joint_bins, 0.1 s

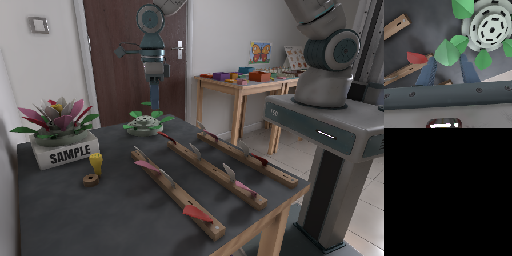R joints 15 36 0 99 1 45 -8, 567 -140 904, 0 0 -100, -13 -99 0, 40. Torso joints 513. Base. Camera 700 497 1080, -35 -86 -37, -93 36 2

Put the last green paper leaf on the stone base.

134 136 128 113 131 134 126 91 128 128 128 128
